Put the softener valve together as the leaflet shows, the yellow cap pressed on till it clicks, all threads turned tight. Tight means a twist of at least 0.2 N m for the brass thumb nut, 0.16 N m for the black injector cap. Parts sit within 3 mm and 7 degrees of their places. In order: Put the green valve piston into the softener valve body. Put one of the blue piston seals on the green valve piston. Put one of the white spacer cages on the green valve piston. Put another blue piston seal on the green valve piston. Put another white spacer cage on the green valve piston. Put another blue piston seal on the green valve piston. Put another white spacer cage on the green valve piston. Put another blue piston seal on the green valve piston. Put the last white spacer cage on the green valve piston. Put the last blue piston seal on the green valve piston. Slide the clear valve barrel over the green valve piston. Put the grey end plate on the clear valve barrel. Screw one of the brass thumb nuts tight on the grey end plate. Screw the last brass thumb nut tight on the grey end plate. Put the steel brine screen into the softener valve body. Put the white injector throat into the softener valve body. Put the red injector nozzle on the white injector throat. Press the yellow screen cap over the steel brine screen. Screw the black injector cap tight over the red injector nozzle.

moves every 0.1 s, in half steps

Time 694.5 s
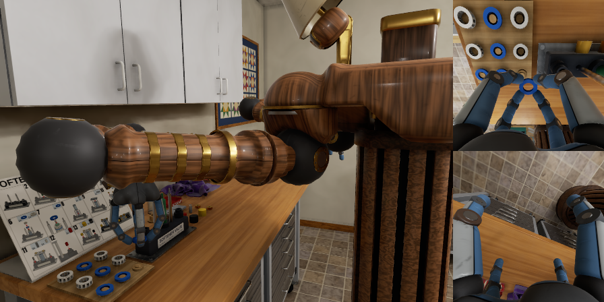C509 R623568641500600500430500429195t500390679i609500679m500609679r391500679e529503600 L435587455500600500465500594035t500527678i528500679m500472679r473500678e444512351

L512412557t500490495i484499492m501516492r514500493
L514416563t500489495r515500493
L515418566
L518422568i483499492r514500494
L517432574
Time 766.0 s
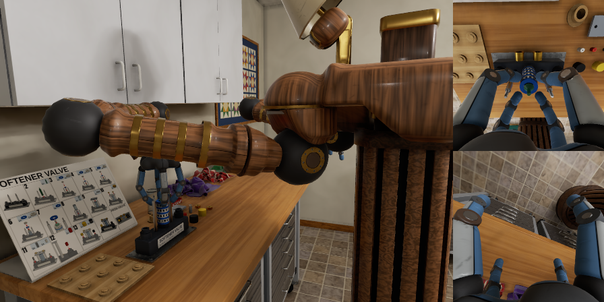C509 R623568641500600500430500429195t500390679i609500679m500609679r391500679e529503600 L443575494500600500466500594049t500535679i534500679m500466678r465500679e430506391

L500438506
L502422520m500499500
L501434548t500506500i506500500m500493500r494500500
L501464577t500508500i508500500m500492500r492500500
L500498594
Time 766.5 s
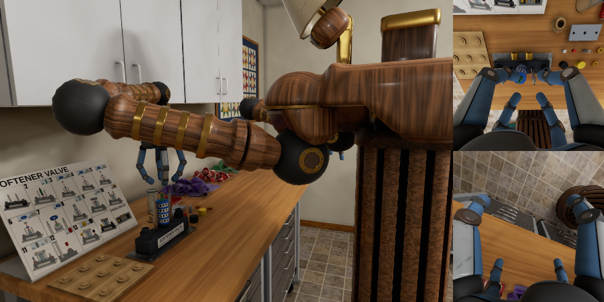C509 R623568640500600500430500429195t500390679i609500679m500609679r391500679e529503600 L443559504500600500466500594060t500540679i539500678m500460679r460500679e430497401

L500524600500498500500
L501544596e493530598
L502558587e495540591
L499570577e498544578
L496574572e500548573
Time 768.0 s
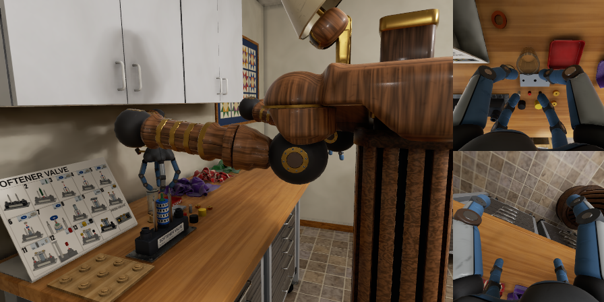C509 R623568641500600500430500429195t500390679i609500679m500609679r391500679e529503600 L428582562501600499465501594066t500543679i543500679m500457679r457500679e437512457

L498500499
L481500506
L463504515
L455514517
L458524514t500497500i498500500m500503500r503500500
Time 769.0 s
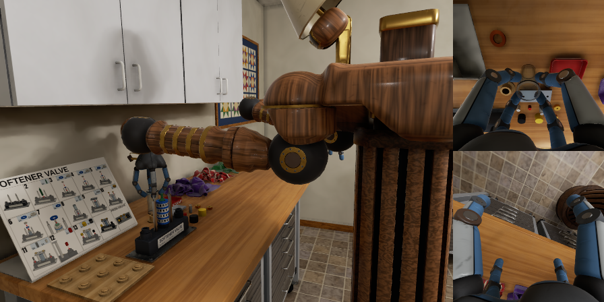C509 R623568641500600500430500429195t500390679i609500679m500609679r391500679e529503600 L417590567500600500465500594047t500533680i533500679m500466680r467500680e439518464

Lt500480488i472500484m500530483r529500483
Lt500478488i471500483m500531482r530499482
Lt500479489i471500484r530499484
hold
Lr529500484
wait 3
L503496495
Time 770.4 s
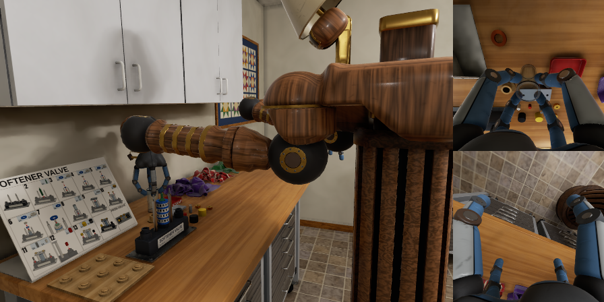C509 R623568641500600500430500429195t500390679i609500679m500609679r391500679e529503600 L417589567500600500465500594044t500531678i532500678m501468678r469500678e439517463

L517454472m498531482r529499484
L529464450
L543478427
L554490414
L558496406
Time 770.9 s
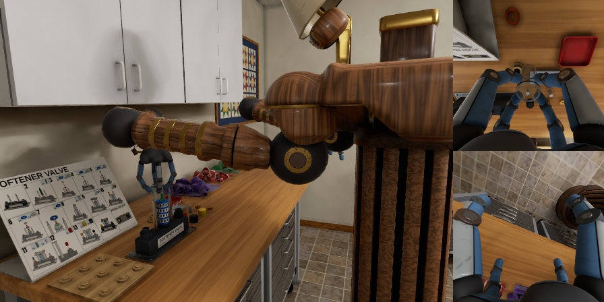C509 R623568641500600500430500429195t500390679i609500679m500609679r391500679e529503600 L428581550499600501465499594044t500531678i532500677m500468678r468500678e433511447

L559494408
L554488414e483498428
L546478420
L530452431
L516424441
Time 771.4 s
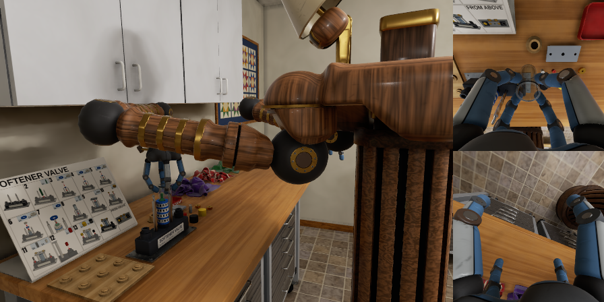C509 R623568641500600500430500429195t500390679i609500679m500609679r391500679e529503600 L439573529499600501465499594044t500531678i532500677m500468678r468500678e429506426

L510408447
L508404448
L508402448
L507404446
L508414435
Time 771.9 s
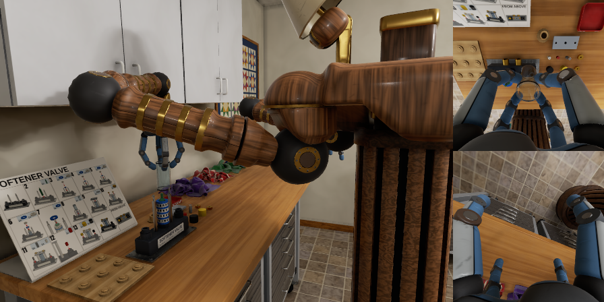C509 R623568641500600500430500429195t500390679i609500679m500609679r391500679e529503600 L441548515500600501465499594044t500531678i532500677m500468678r468500678e431492413

L509428422
L510452414
L510478414e507502431
L508508433
L505526459
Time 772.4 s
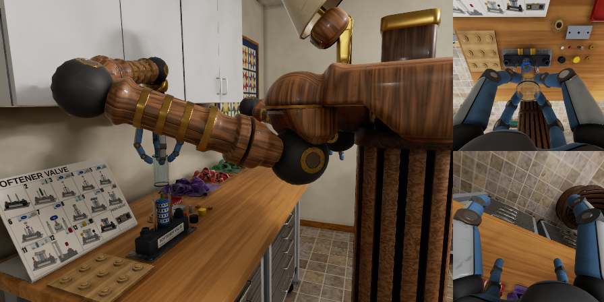C509 R623568640500600500430500429195t500390679i609500679m500609679r391500679e529503600 L443541496499600501465499594044t500531678i532500677m500468678r468500678e434489394

L503520480
hold
L501498498
hold
L501500496
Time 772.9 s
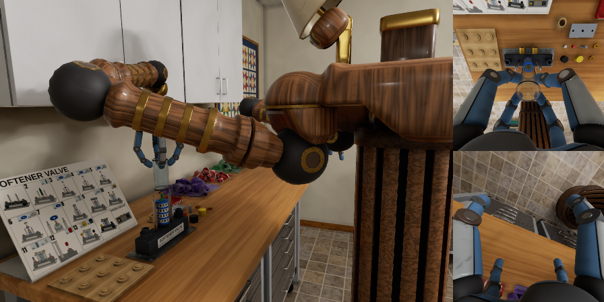C509 R623568641500600500430500429195t500390679i609500679m500609679r391500679e529503600 L444544494500600500465500594044t500531678i532500677m500468678r468500678e434491392

L501516496
L501532498
L499536498
L501532498
L501524498
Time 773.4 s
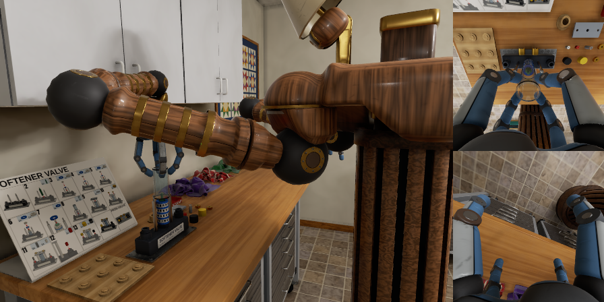C509 R623568641500600500430500429195t500390679i609500679m500609679r391500679e529503600 L443552494500600500465500594044t500531678i532500677m500468678r468500678e432494391

L501518496
L501514496
L501514498
L501520498
L501526498
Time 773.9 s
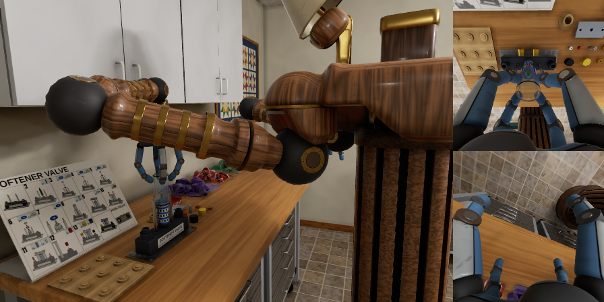C509 R623568641500600500430500429195t500390679i609500679m500609679r391500679e529503600 L443557494500600500465500594044t500531678i532500677m500468678r468500678e432497391

L501532498
L501534498
L501534496
L503536495m499532482r529498485
L501536498
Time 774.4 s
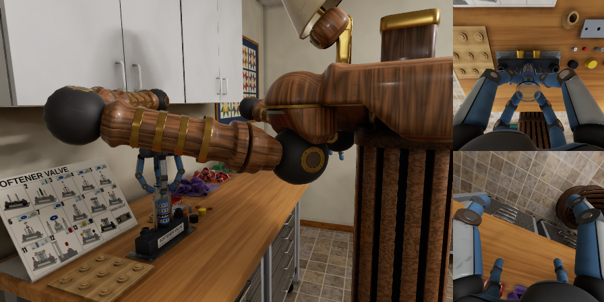C509 R623568641500600500430500429195t500390679i609500679m500609679r391500679e529503600 L443565494500600500465500594043t500531678i532500677m500468678r468500677e431501391

L501544498i471500484m500531483r530500483
L499556496500500500500
L499558496
L498552494
L500552494
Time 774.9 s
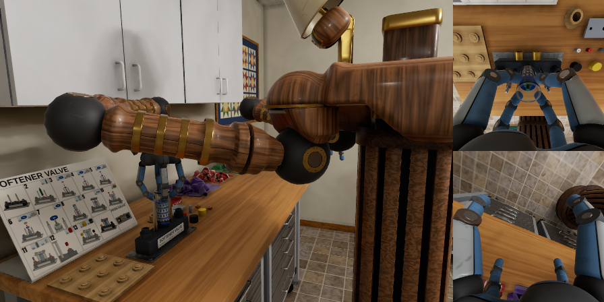C509 R624568641500600500430500429195t500390679i609500679m500609679r391500679e529503600 L444572495499600501465499594043t500531677i531500676m500468677r469501677e430504391

L500552494
L500550494
L500546494
hold
hold
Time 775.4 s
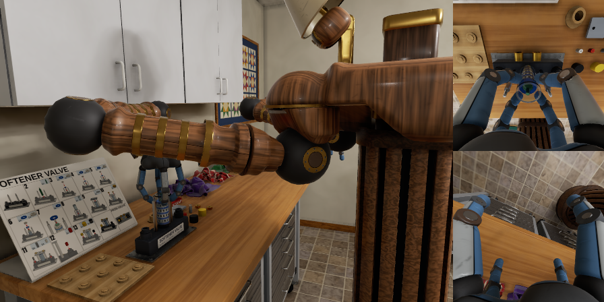C509 R624568641500600500430500429195t500390679i609500679m500609679r391500679e528503600 L444575495499600501465499594043t500531677i531500676m500468676r468501676e430506391

hold
L498540494t500478489i470500485m500532484r531499484
L498544494t500477488i469500483m500533482r533499482
L500546494i468500483
L500548494e495532504
hold
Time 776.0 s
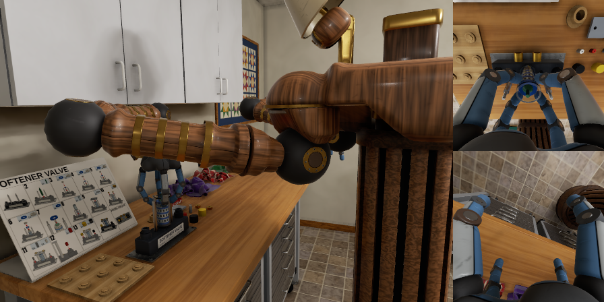C509 R624568641500600500430500429195t500390679i609500679m500609679r391500679e528504600 L444576495499600501465499594043t500531677i531500676m500468676r469501676e429508391

hold
hold
hold
L500542494
L500544494
L500542494
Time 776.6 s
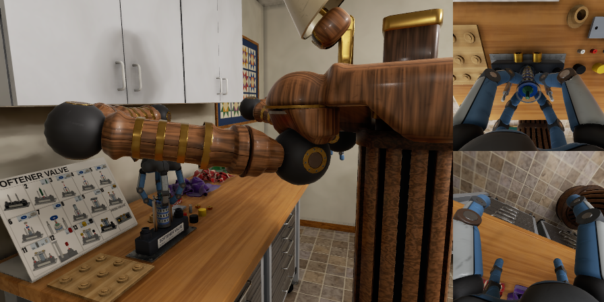C509 R624568641500600500430500429195t500390679i609500679m500609679r391500679e528504600 L444577495499600501465499594043t500531677i531500676m500468676r469501676e429508391

L500542494
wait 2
L500528494t500488495i483500493m500518493r518499493
L500518494498498499500t500501500i499500500m500501500r501500500
L500516494i501500500m500499500r499500500
Lt500501500i501500500m500499500
Lt500501500i501500500m500499500r500500499
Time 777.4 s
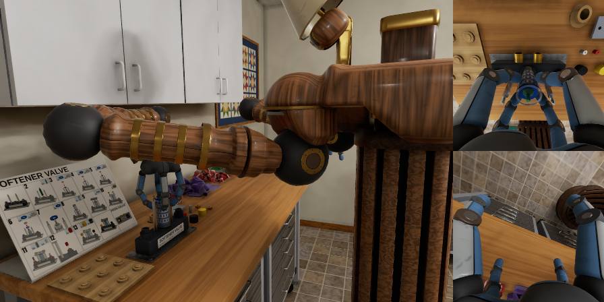C509 R623568641500600500430500429195t500390679i609500679m500609679r391500679e529504600 L443579495500600500465500594048t500533678i533500676m500466677r466502677e429509391

L503496495t500502500i502500500m500499500r499500500
L503476497t500510500i510500501m500491501r492499501
L502454499t500510500i511500501m500489501r489498501
L501430510t500507501i508500502m500492502r492499501
L502416529t500503501i504500501m500496501r495499501
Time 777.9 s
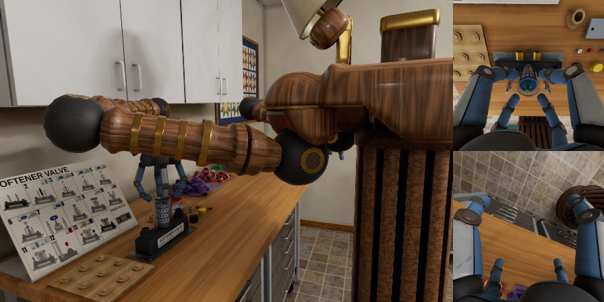C509 R623567641500600500430500429195t500390679i609500679m500609679r391500679e529503600 L443570495499600500464500593068t500544678i543500678m500456678r456500678e430503392

L503430560t500507501i508500501m500493501r493500501
L504456586t500510500i510500500m500490500r490500500
L504490599t500509500i509500500r491500500
L504518599
L503546591
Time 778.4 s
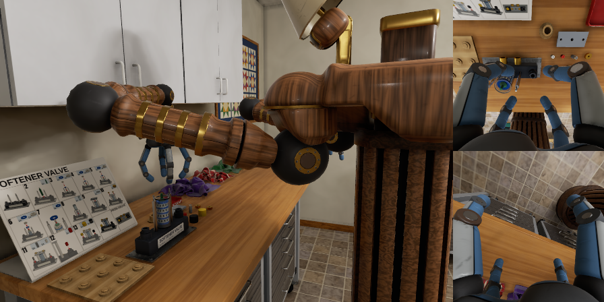C509 R623568641500600500430500429195t500390679i609500679m500609679r391500679e529503600 L444561518500600499465501593089t500554679i554500678m500446678r446500679e430498415

L503564580
L503574574e497552576
L500578573502502501500
L495576576
L487570579
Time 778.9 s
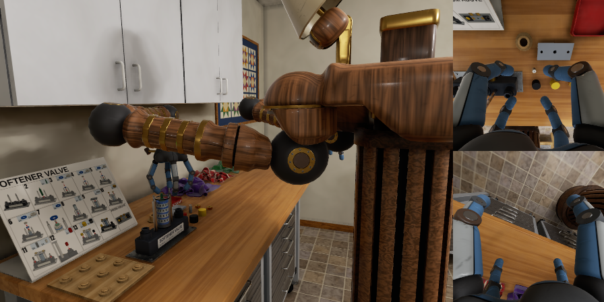C509 R623568641500600500430500429195t500390679i609500679m500609679r391500679e529503600 L444580540500600499465501594090t500555679i555500678m500446678r445500679e430509437

L484566580
L481564578
L485552563
L489536543
L495520518
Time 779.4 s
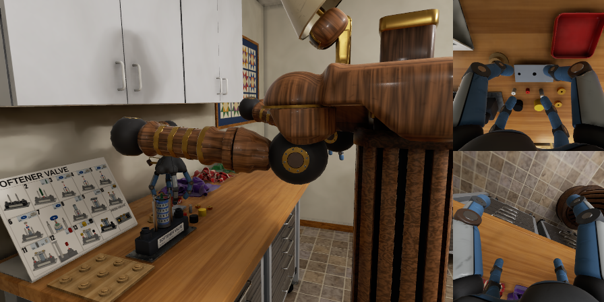C509 R623568641500600500430500429195t500390679i609500679m500609679r391500679e529503600 L440594559500600499465502594090t500555679i555500678m500446678r445500679e435518456

hold
hold
L499498496
L499502498
L500514500
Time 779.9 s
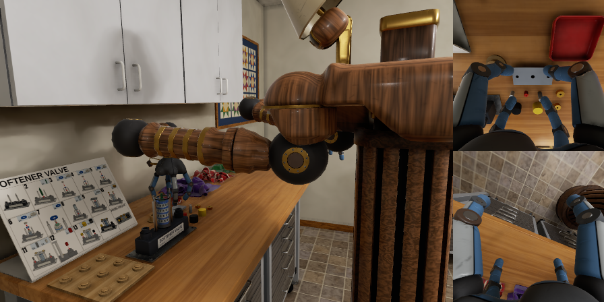C509 R623568641500600500430500429195t500390679i609500679m500609679r391500679e529503600 L439596560500600500465500594090t500555679i555500678m500446678r445500679e435519456

L502528499
L501540498
L501546498502500499500t500498500i498500500m500502500r502500500
L501542498t500492500i492500500m500508500r508500500
L501532498t500489500i489500500m500511500r511500500
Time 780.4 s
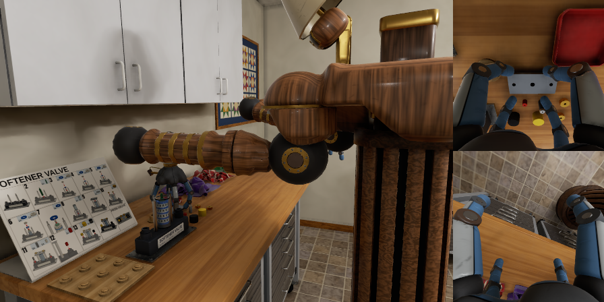C509 R623568641500600500430500429195t500390679i609500679m500609679r391500679e529503600 L440605561500600500465500594087t500554679i554500678m500446678r446500679e435524456

L501516498t500494498i492500498m500508498r509500498
Lt500488495i482499493m501519493r519501493
Lt500480491i470498487m502530487r531503486
Lt500478491i469497487m502531487r532503486
Lt500480492i472494489m504528488r530506487
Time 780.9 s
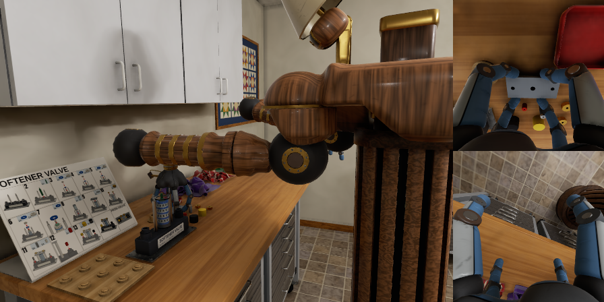C509 R623568641500600500430500429195t500390679i609500679m500609679r391500679e529503600 L440609561500600500465500594069t500545677i543505676m496457676r456495676e435526456

Li474491489m506526489r528510488
L501494498i475489490m508525490r527512489
L501478496r528513489
L502456493i475488490m509525490r528514489
L508430483
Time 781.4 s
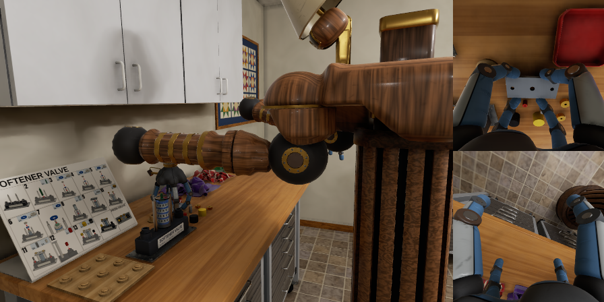C509 R623568641500600500430500429195t500390679i609500679m500609679r391500679e529503600 L439606561500600500465500594068t500545677i543505676m496457676r456495677e435523456

L514412471i475486489m510525489r528516487
L518410453
L522416439i475485489m511525489r528517487
L524428426
L522438419i475484489m513525489r528519487e485474435
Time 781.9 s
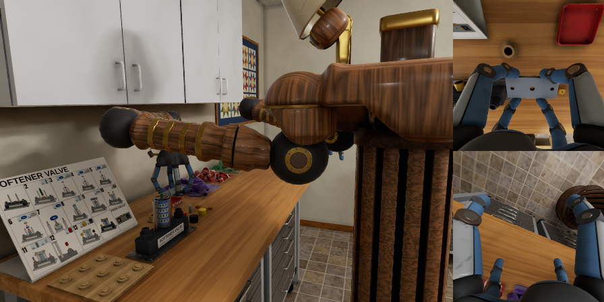C509 R623568641500600500430500429195t500390679i609500679m500609679r391500679e529503600 L444584550499600501465499594068t500545677i543505676m495457676r456495677e432510443

L519442413
L516444410i475483489r528521487
L511444409
L507444410i474481489m515525489r528522487
L503444410
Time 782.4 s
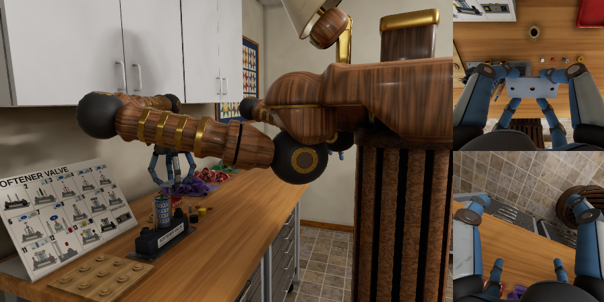C509 R623568641500600500430500429195t500390679i609500679m500609679r391500679e529503600 L448567524499600501465499594069t500545677i543504676m495457676r456496677e429501421

L497444409
L490450407i474480488m516525489
L486460408
L483490413i474479487m517526488r528522486
L482522422
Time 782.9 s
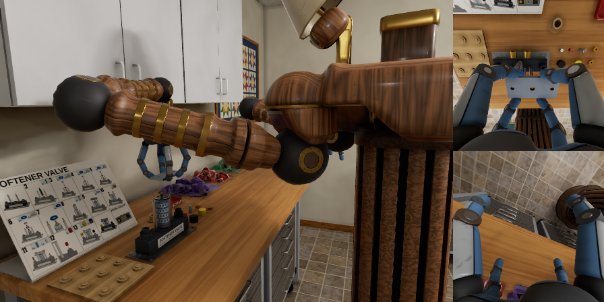C509 R623568641500600500430500429195t500390679i609500679m500609679r391500679e529503600 L445556500499600501465499594069t500545677i543504677m495457676r455496677e431496397

L486538444i474479487m518526488
L490538465e497532476
L497522484
L501508496t499481493m520526488
hold
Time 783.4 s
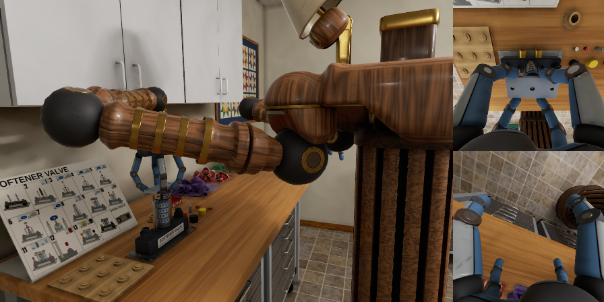C509 R623568641500600500430500429195t500390679i609500679m500609679r391500679e529503600 L442564492500600500465500594069t500545677i543504677m496457677r456496677e431502388

L501498498
hold
L501504498500498500500t499481492m521526487r527522487
L501512498500496500500
L501516498
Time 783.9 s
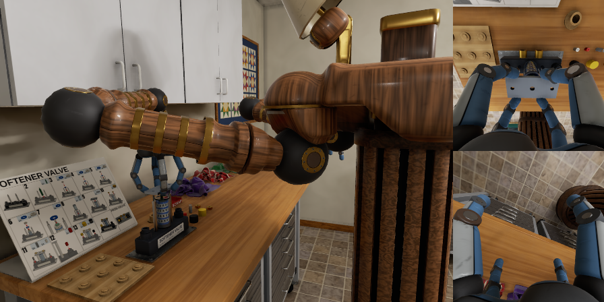C509 R623568641500600500430500429195t500390679i609500679m500609679r391500679e529503600 L442565492500600500464500593069t500546677i543504677m496457677r456496677e431502389

L501514498
L501514498
L501516498
L501518498
L501518498
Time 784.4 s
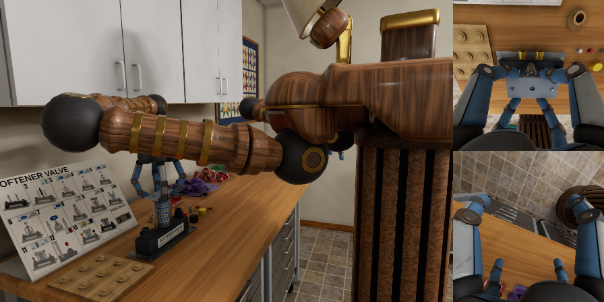C509 R623568641500600500430500429195t500390679i609500679m500609679r391500679e529503600 L442570492500600500464500593069t500545677i543504677m496457677r456496677e430505389

L501510498
hold
Lt499481492m522526487
Lt499481492r528522486
Lt499485495i478487491m513522491r523514490
Lt500495499i493496498m504507498r508504498
L501500498t500501500i501500500m500499500r499500500
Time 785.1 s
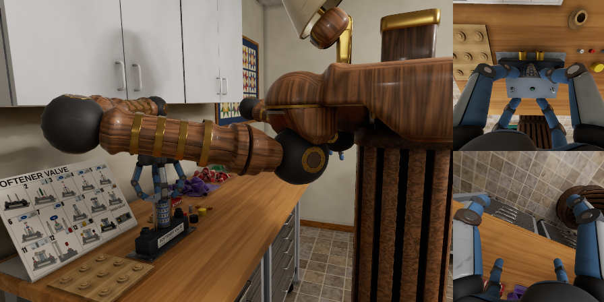C509 R623568641500600500430500429195t500390679i609500679m500609679r391500679e529503600 L442571492500600500464500593069t500546677i543505676m495457676r455495677e430505389

L501498498t500501500
Lt500502500i502499500m501498500r499502500
Lt500502500i502498500m501498500r498502500
Lt500506500i508498501m502493501r493503500
Lt500509501i511496502m504489502r490505501
L501496498t500508501i510496502m504490502r491504501
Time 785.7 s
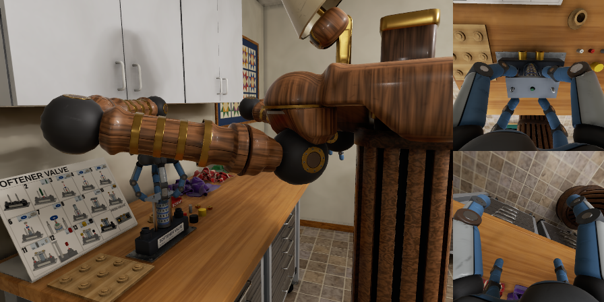C509 R623568641500600500430500429195t500390679i609500679m500609679r391500679e529503600 L442571492500600500464500593085t500553678i551503678m497449678r448497678e430505389

L501476498t500503501i505497501m503495501r496502501
L505454503
L512444521500498500500r500501500
L523446543500494500500t500498500i498500500m500503500r502501500
L532472568500490500500t500493500i492500500m500508500r508501500
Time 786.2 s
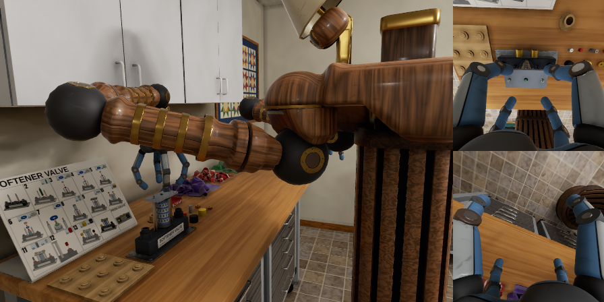C509 R623568640500600500430500429195t500390679i609500679m500609679r391500679e529503600 L445560497500600500462500592092t500556679i556500679m500444679r444500679e431498394

L540502586500488500500t500488500i489500500m500512500r511500500
L544524594500490500500t500489500i489500500m500512500r511500500
L543536592501490502500t500488500i489500500m500512500r511500500
L542544586502488501500t500488500i489500500m500512500r511500500e497526599
L542548581502488499500t500488500i488500500m500512500r512500500
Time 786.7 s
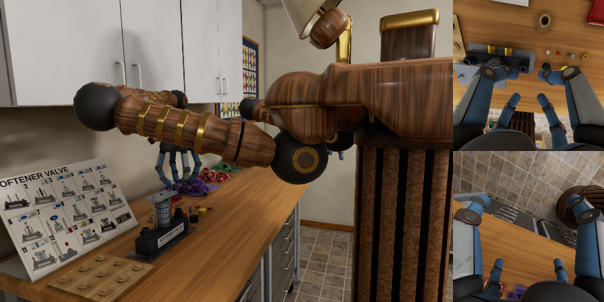C509 R623568641500600500430500429195t500390679i609500679m500609679r391500679e529503600 L456567522500600499452501588057t500538679i540500679m500461679r460500679e430498422

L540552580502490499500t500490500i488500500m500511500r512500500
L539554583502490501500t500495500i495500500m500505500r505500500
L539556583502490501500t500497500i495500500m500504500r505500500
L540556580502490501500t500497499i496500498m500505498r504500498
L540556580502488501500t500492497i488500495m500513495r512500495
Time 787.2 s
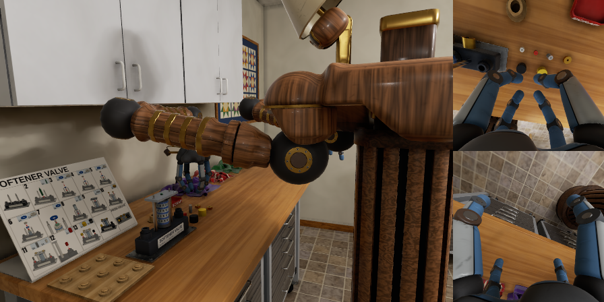C509 R623568641500600500430500429195t500390679i609500679m500609679r391500679e529503600 L467582546500600499444501583036t500528679i529500679m500472679r471500679e434506447

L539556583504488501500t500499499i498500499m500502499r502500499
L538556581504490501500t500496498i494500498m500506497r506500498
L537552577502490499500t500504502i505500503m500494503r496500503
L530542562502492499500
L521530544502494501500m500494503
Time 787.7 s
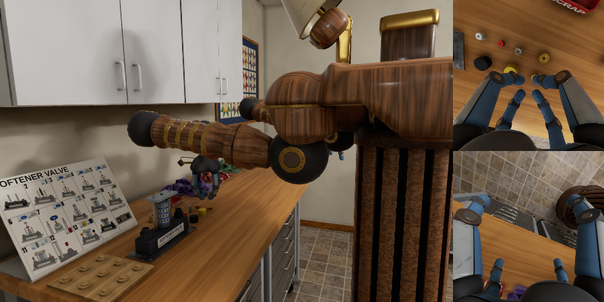C509 R623568641500600500430500429195t500390679i609500679m500609679r391500679e529503600 L477596567500600499436501577032t500526678i526500678m500475678r474500678e443514470

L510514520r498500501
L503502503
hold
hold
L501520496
